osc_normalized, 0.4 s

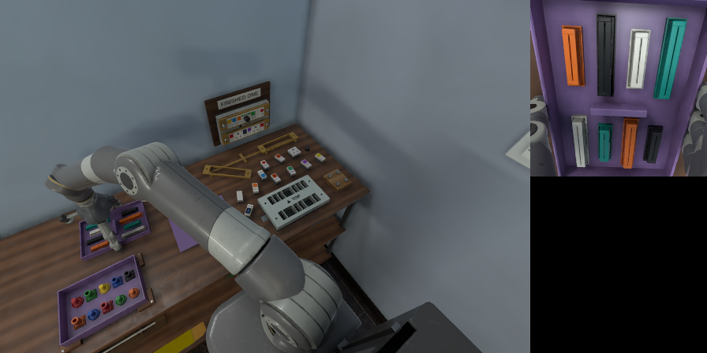R 690 349 24, -1 0 -100, 100 -9 0, 152, tips 0 -93 175, 30 93 177, 0 93 177, -30 93 177. Base. Camera 4 114 843, 54 -36 -76, -55 -83 0

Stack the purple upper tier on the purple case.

[-0.002, -0.001, 0.097, 0.000, 0.000, 0.000, -0.94, 0.000, 0.000, 0.000, 0.000, 0.000, 0.000, 0.000, 0.000, 0.000, 0.000, 0.000, 0.000, 0.000, 0.000, 0.000]
